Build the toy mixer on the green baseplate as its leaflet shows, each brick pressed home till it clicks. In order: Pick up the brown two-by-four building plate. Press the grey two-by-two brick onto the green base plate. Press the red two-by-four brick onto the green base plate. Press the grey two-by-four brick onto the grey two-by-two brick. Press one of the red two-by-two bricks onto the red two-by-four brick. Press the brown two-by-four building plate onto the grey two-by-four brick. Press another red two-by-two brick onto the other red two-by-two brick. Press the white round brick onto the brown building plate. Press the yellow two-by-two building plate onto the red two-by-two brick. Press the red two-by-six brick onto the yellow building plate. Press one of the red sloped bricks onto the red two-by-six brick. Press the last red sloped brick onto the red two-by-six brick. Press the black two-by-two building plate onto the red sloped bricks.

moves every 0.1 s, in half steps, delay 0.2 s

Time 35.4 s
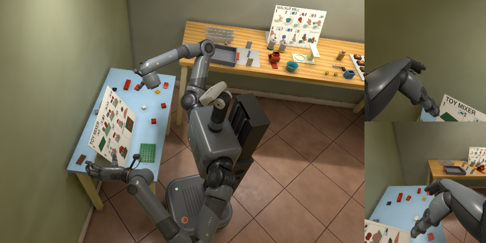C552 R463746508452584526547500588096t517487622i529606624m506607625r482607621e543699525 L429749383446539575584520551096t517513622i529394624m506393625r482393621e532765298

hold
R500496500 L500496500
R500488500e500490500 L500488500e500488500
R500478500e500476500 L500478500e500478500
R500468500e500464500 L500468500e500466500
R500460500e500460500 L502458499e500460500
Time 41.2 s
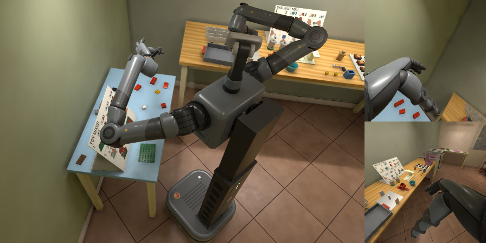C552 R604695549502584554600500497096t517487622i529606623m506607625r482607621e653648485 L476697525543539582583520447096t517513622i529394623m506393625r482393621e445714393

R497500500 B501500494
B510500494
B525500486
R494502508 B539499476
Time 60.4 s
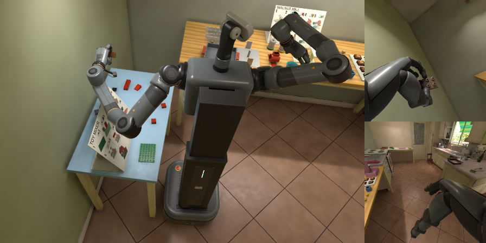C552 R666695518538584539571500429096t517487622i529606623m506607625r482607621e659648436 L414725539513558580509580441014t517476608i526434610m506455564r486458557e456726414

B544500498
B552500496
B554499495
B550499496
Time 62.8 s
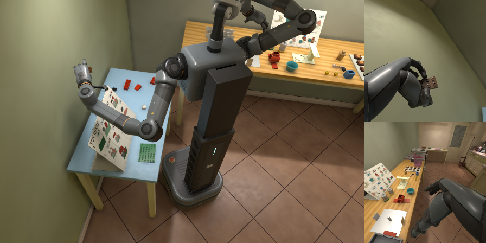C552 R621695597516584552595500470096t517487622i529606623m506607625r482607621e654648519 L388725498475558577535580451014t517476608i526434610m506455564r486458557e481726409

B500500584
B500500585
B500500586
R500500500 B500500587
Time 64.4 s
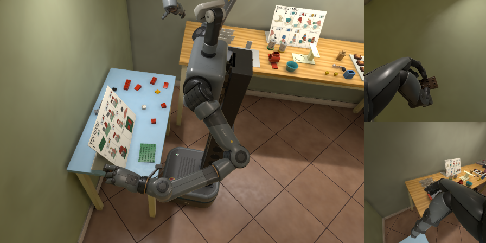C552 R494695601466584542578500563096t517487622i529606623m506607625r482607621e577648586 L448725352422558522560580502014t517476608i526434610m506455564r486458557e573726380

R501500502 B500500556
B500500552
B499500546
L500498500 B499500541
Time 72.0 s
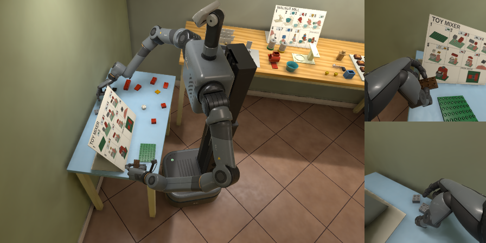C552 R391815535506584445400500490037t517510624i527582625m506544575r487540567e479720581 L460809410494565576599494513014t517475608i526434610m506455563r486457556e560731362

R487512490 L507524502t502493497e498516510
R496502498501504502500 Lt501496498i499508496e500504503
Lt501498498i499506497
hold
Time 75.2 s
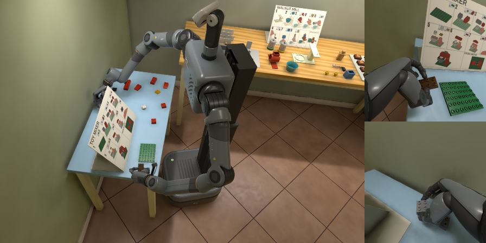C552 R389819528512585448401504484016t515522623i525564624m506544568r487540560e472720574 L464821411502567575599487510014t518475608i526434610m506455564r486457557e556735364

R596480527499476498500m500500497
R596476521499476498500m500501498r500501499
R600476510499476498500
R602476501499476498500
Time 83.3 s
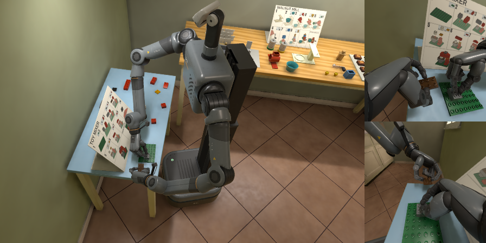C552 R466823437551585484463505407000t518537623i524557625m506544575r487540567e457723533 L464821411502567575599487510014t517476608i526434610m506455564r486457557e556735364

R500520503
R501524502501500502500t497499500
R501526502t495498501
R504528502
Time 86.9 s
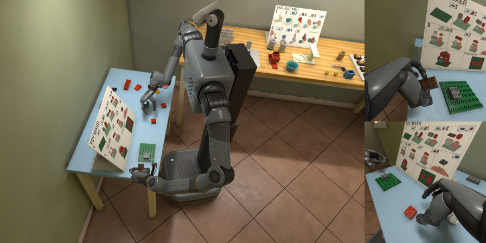C552 R469817519526584453408507462029t517515624i526577625m506544575r487540567e524717600 L464821411502567575599487510014t517476608i526434610m506455564r486457557e556735364

R504506614500534500500
R504506614499532498500
R504506614499532498500e558492488
R502506615500532500500
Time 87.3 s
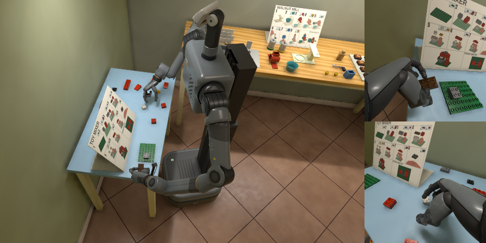C552 R470817543514584448401507485029t517515624i526577625m506544575r487540567e542713600 L464821411502567575599487510014t517476608i526434610m506455564r486457557e556735364

R504508614500532500500
R504508611500532500500
R503508610500534500500
R503508610500532500500
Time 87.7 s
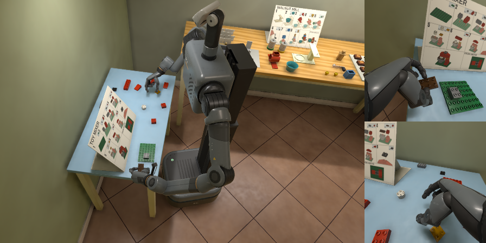C552 R470818568502584446401508508029t517515624i526577625m506544575r487540567e552712598 L464820411502567575599487510014t517476608i526434610m506455564r486457557e556735364

R504512611500532500500
R503514607500530500500
R502516584500524500500
R502516558502518499500
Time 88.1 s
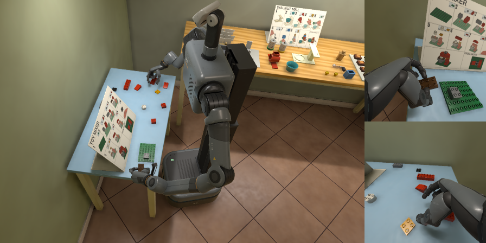C552 R471819591489584447405508531029t517515624i526577625m506544575r487540567e555713596 L464821411502567575599487510014t517476608i526434610m506455564r486457557e556735364

R500510528
R499504508
R500500500500500500500
R500500500 Li500506498
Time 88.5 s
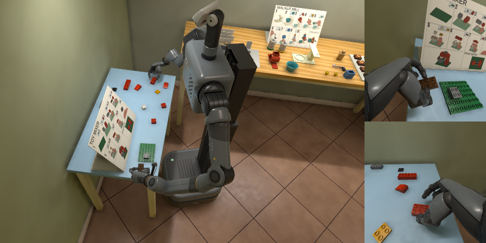C552 R471822605482584449410508544029t517515624i526577625m506544575r487540567e554716595 L464821411502567574599487510014t517476608i526434610m506455564r486457557e556735364

hold
R500502500t500504500i500497500
R500514500502500499500t500506500i499495500
R499528498t500506500
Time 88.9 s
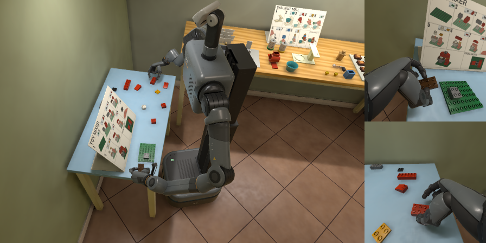C552 R471822605482584448410508544028t517516624i526577625m506544575r487540567e554716595 L464821411502567574599487510014t518475608i526434610m506455564r486457557e556735364

R499530498t500505500i500495500
R500524500t500504500i500495500
R501512502t500504500i500495500
R502504499t500504500i500495500
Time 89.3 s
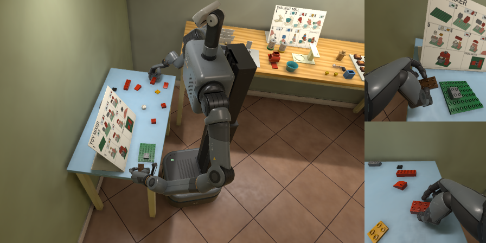C552 R471827605483584449410508544019t517522624i526571625m506544575r487540567e552719594 L464821411502567575599487510014t518475608i526434610m506455564r486457557e556735364

Rt500503499i500497499
Rt500508498i499492498m500500498r500500498
Rt501514496i499486496m500500497r500500497
Rt502515496i499485495m500500497r500500497
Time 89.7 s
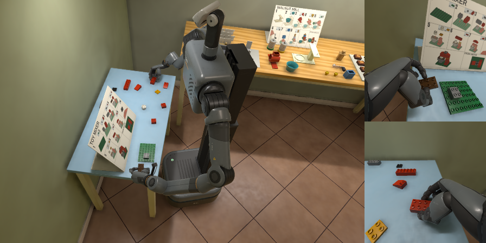C552 R471828605483584449410508544015t517524624i525568625m506544575r487540567e552721594 L464821411502567575599487510014t518475608i526434610m506455564r486457557e556735364

R499498498t502515496i499484495m500500497r500500497
R499482490500496500500m500500497r500500497
R499466474500490500500i499485496m500500497r500500497
R498464442500480500500m500500497r500500497
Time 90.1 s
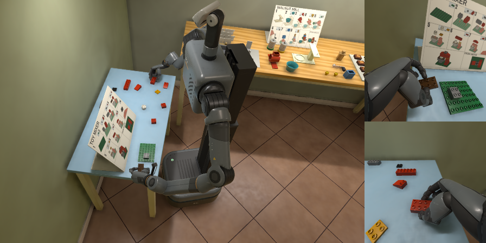C552 R471828605483584449410508543013t515526623i525567624m506544571r487540563e552720594 L464821411502567575599487510014t518475608i526434610m506455564r486457557e556735364

R496472414500470500500
R496480399500466500500m500500497r500501497
R495484397500464500500
R496488399499464498500t504515496m500500497
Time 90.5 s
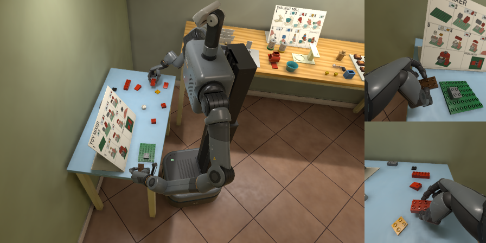C552 R471821591492585447404508528013t515526623i525567625m506544568r487540559e553714596 L464821411502567575599487510014t518475608i526434610m506455564r486457557e556735364

R497490396497464500500r500501499
R497492396498464501500
R497494396500464500500t504515497m500501499r500501499
R495494397500464500500
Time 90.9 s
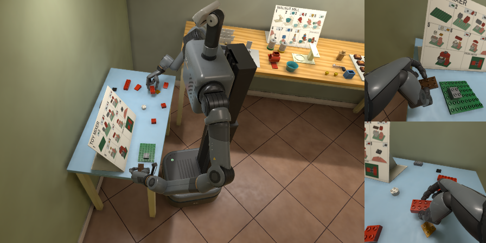C552 R470819568507584446400509502013t516526623i525567625m506544565r487542557e548711599 L464821411502567574599487510014t518475608i526434610m506455564r486457557e556735364

R496494399497464500500
R495496397497464500500
R497496396500464500500
R495498397500464500500
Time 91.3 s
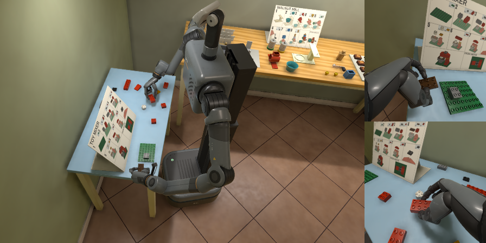C552 R470818546521584450404509475014t516526623i525567625m506545564r486543556e537711601 L464821411502567574599487510014t518475608i526434610m506455564r486457557e556735364

R495498394499464498500e411518491
R494498396500464500500
R495500397500464500500
R497500396499464498500
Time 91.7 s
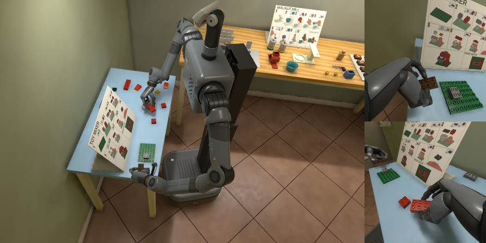C552 R469818524533584457414509450014t516526623i525567625m506545564r486543556e520714601 L464821411502567574599487510014t518475608i526434610m506455564r486457557e556735364

R495500394499464498500
R495500394500464500500
R495502394500464500500
R497502393500464500500
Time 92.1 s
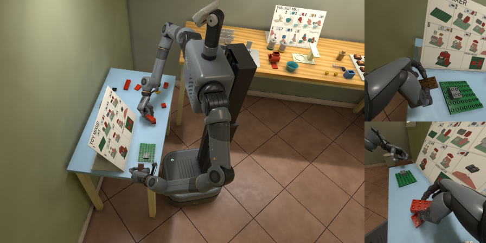C552 R468819502544583466429508430014t516526623i525567625m506545564r486543556e497718594 L464821411502567574599487510014t518475608i526434610m506455564r486457557e556735364

R497502393500462500500
R497504393500462500500
R496506392500464500500
R497510393498466501500
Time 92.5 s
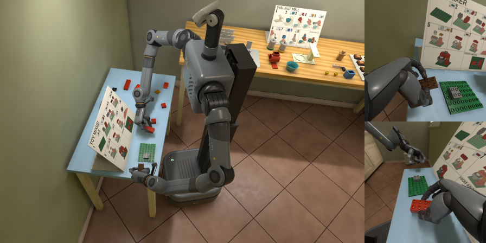C552 R468820479551583479451508413014t516526623i525567625m506545564r486543556e475721577 L464821411502567574599487510014t518475608i526434610m506455564r486457557e556735364

R496512399498466501500e460524390
R498518423500474500500e480528410
R499522452501484502500
R501516479
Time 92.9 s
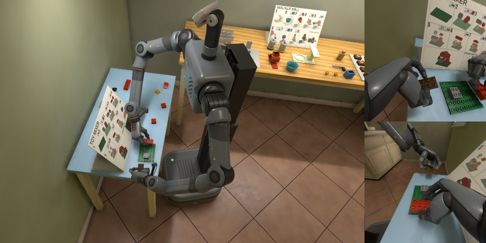C552 R467822457555583492475507403014t516526623i525567625m506545564r486543556e462725553 L463821411502567574599487510014t518475608i526434610m506455564r486457557e556735364

hold
hold
hold
R498506501500502500500
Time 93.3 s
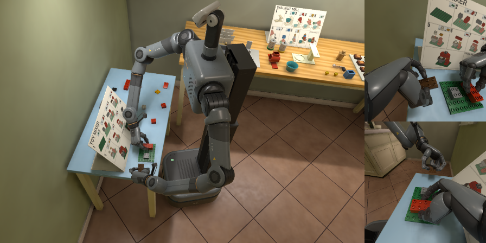C552 R467825453555583495479508402014t516526623i525567625m506545564r486543556e461728544 L464821411502567574599487510014t518475608i526434610m506455564r486457557e556735364

R498510504503504500500
R498508504
R498504501
R500504500
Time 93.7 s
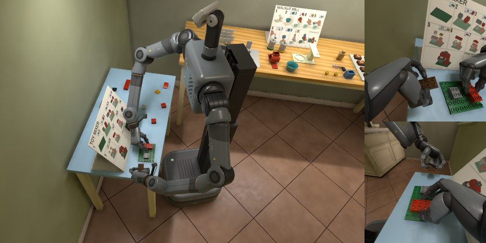C552 R467826454555583495478509403014t516526623i525567625m506545564r486543556e462729544 L464821411502567575599487510014t518475608i526434610m506455564r486457557e556735364

R500504500
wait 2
R500506500t505523493i498477491
R498510501501500502500t505530489i497471487
R498514501
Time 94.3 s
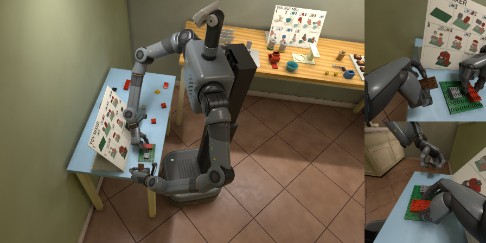C552 R467827454555583495478509403014t517526623i525567625m506545564r486543556e462729544 L464821411502567575599487510014t518475608i526434610m506455564r486457557e556735364

R498518501t505531489i498470487
R498522504501500502500
R497526505t503532489i497471488
R498528504
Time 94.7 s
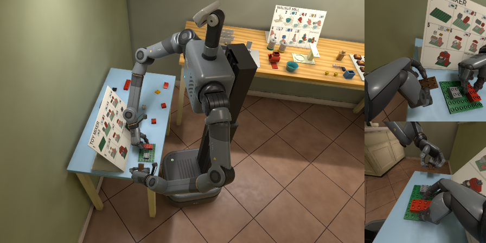C552 R467827454555584495478509403014t517525623i525566624m506545564r486543556e462730543 L464820411502567574599487510014t518475608i526434610m506455564r486457557e556735364

R497524505503502503500
R497526505
hold
hold
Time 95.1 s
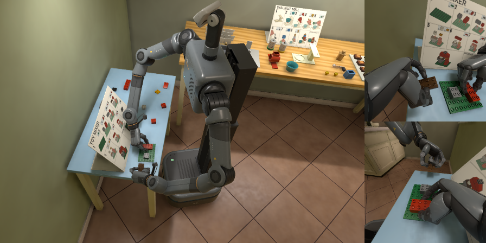C552 R467828454555584496478509403014t517525623i525566624m506545564r486543556e462730542 L464820411501567574599487510014t518475608i526434610m506455564r486457557e556735364

R498520504t501517496i499485495
R500514503501500502500t500501500i500499500
R500508500t500499500i500501500
R503504500498500501500t500499500i500501500
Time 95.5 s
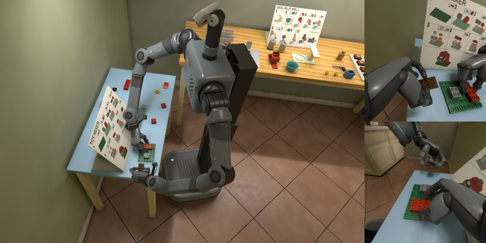C552 R467828453554584496478510403014t517525623i525566624m506545564r486543556e462730542 L464820411501567574599487510014t518475608i526434610m506455564r486457557e556735364

R503500500t499499500i500502500
R503496500t499498500i500502500
R502474499500500500500t500492500i501509500m500499504r500499504
R501454504500502500500m500499507r500498506
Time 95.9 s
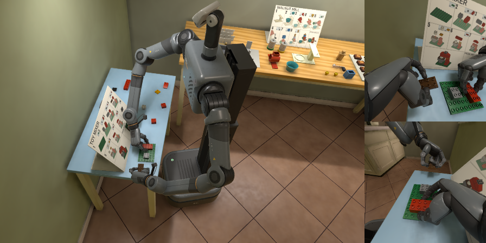C552 R467828453554584496478509403018t517522624i525569625m506545564r486543556e462730543 L463821411502567575599487510014t518475608i526434610m506455564r486457557e556735363

R504458533500510500500t500495500m500499507r500498507
R508474566499520498500t500499500m500500506r500499505
R510482590497526497500m500500504r500500504
R509480602497528497500m500500503
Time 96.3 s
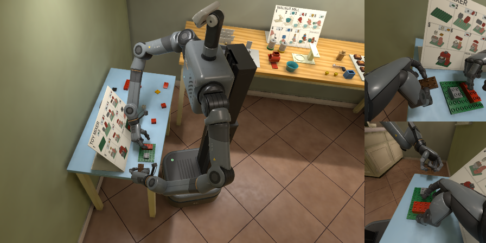C552 R467820458554584493473509404029t517515624i526577625m506544571r487540563e460724548 L463821410502567575599487510014t518475608i526434610m506455564r486457557e556735364

R503480604499530498500
R501484604499532498500r500500501
R495486606497534497500
R489486608497534497500
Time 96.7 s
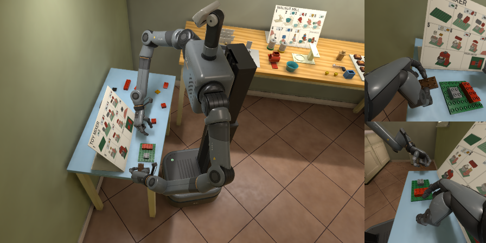C552 R468816479551583480453508412029t517515624i526577625m506543575r487540566e469719571 L464820411502567575599487510014t518475608i526434610m506455564r486457557e556735364

R483488608499534496500
R476490603498536494500
R470492598496536495500
R462494594499536496500
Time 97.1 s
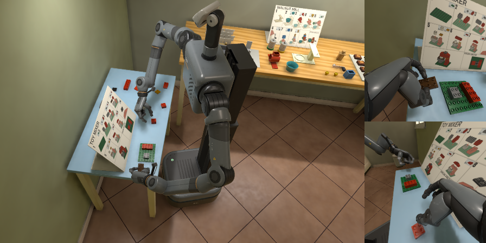C552 R466813501547582467433509427029t517515624i526577625m506544575r487540567e487714590 L464820411502567575599487510014t518475608i526434610m506455564r486457557e556735364

R453498591499536496500
R445500585499536496500
R439502577500536497500
R431502570500536497500
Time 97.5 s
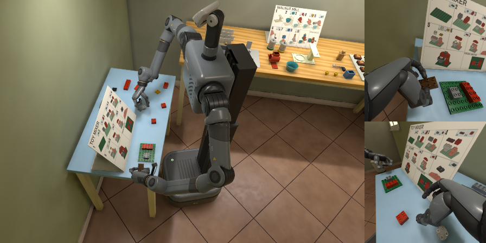C552 R457812521539580455416511447029t517515624i526577625m506544575r487540567e501709598 L464820411502567575599487510014t518475608i526434610m506455564r486457557e556735364

R423506561500536497500
R416508552502536499500
R407508541500536500500
R405510533500534500500
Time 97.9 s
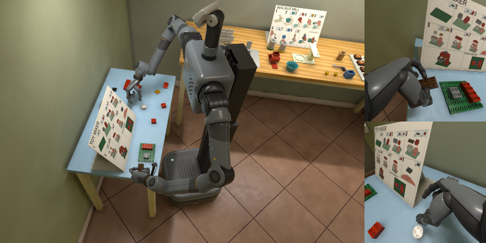C552 R441812535527580446405512471029t517515624i526577625m506544575r487540567e505709599 L464820411502567575599487510014t518475608i526434610m506455564r486457557e556735364

R401512522503532500500
R399514514503532500500
R400514505501530502500
R401514500501528504500
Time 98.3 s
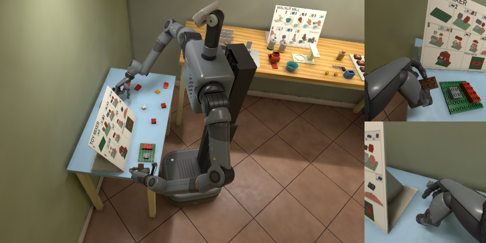C552 R420814542513580441401512495029t517515624i526577625m506544575r487540567e500715596 L464820411502567574599487510014t518475608i526434610m506455564r486457557e556735364

R400514492501528504500
R400514487503526503500
R416512484503520503500
R439512486503516503500
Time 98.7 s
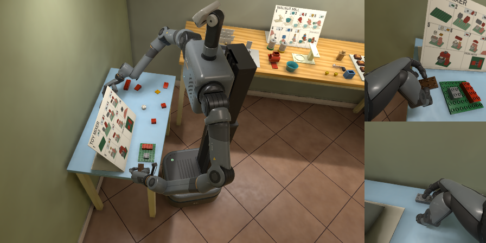C552 R398817541499580440402511516029t517515624i526577625m506544575r487540567e492723588 L464820411502567574599487510014t518475608i526434610m506455564r486457557e556735364

R470522492
R490528498
R501520502
hold
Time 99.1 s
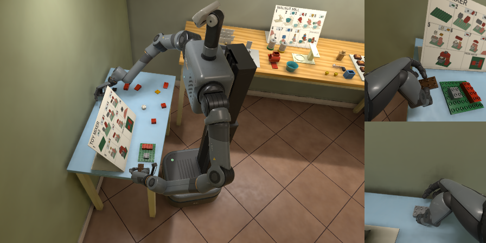C552 R387821539492580441404509525029t517515624i526577625m506544575r487540567e485730580 L463821410502567574599487510014t518475608i526434610m506455564r486457557e556735364

R500502500
hold
hold
R500514500t500503500i500498500
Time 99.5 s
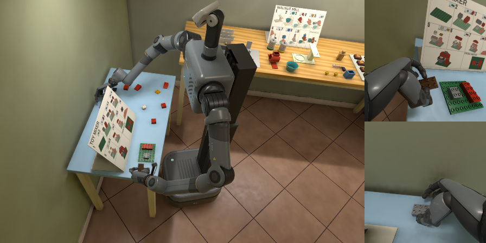C552 R387823539492580441404509525029t517515624i526577625m506544575r487540567e485732578 L464821411502567574599487510014t518475608i526434610m506455564r486457557e556735364

R503528500t500505500i500496500
R503530500t500505500
R500524500t500505500i500496500
Rt500504500i500496500
